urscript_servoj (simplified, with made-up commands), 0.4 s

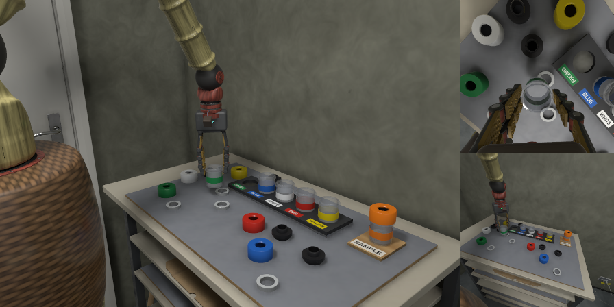R joints -14 35 35 79 0 31 -35, 622 150 955, 0 0 -100, 76 -65 0, 55. Torso joints 412. Base. Camera -14 -751 1360, 58 75 -31, 78 -62 -3
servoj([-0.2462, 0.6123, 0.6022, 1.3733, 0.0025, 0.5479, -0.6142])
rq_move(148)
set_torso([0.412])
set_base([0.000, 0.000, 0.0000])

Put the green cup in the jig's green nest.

servoj([-0.1793, 0.7790, 0.4909, 1.1580, -0.0026, 0.7023, -0.6762])
rq_move(155)
set_base([0.000, 0.000, 0.0001])
